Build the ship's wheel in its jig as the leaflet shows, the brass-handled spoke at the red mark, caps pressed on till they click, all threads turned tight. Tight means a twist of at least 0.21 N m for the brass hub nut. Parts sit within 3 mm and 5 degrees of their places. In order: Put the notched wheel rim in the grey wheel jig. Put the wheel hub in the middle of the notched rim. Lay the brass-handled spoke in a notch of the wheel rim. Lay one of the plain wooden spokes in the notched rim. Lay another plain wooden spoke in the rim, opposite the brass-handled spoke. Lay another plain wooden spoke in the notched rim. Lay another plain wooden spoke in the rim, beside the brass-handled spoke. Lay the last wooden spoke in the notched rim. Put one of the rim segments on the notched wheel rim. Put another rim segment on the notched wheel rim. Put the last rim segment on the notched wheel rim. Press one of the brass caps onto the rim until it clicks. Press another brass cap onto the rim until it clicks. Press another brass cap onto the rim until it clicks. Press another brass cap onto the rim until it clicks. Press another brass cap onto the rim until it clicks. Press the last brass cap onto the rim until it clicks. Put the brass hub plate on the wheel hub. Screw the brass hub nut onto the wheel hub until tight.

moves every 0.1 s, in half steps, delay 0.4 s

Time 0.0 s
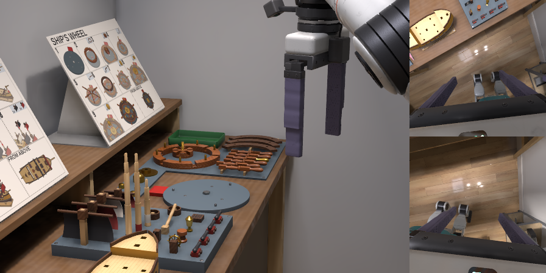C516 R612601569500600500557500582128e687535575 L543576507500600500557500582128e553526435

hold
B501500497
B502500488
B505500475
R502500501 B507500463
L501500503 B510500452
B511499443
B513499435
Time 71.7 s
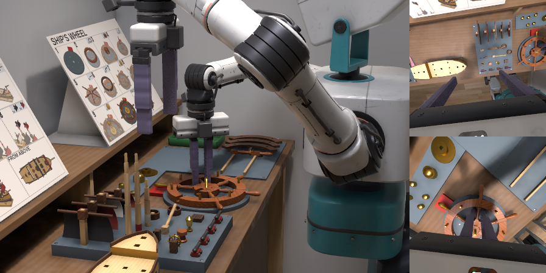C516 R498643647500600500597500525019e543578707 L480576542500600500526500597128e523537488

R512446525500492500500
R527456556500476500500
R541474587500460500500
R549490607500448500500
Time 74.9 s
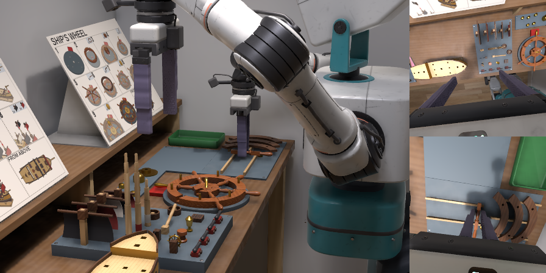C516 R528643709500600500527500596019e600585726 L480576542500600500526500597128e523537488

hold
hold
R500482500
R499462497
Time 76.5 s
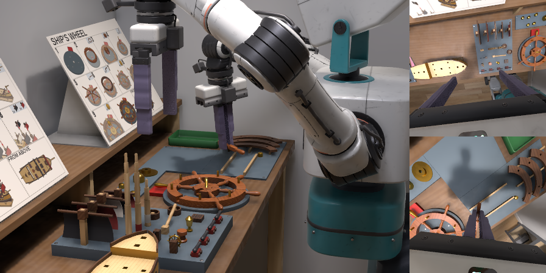C516 R514629676510599505590489543009e568576720 L480576542500600500526500597128e523537488

R453502390495586493500e446486448
R454506393494582494500
R460518407496562495500
R469530428496540498500
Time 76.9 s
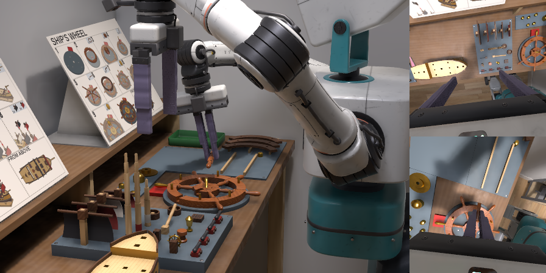C516 R504629652520598497596480480009e547572708 L480576542500600500526500597128e523537488

R478534456496522500500
R489532483
R496524495
R498516499
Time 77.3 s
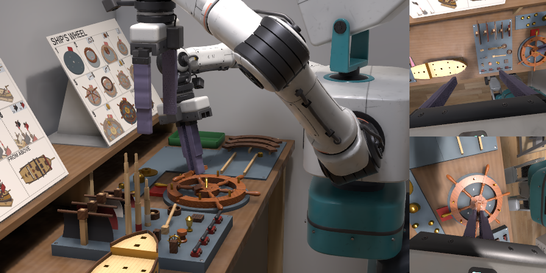C516 R495633629520597484570475433009e533571694 L480576542500600500526500597128e523537488

R500508500
hold
hold
R499500502
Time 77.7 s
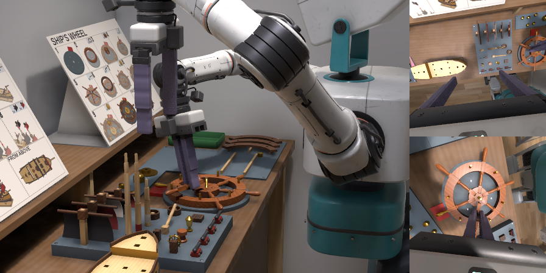C516 R493638626518597481568474431009e532574693 L480576542500600500526500597128e523537488

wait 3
R500506500500502500500
R500510500500504500500
R500512500
R500508500
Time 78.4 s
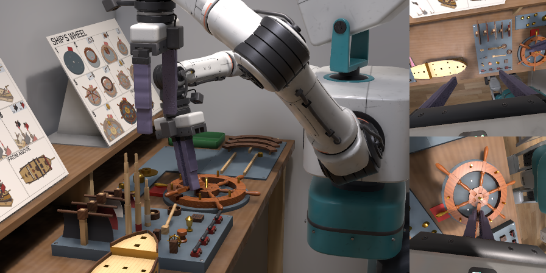C516 R493638627518597481568474431009e532575694 L480576542500600500526500597128e523537488

R499506502
R496504503502500501500
R497502501504500505500
R499502502509500509500
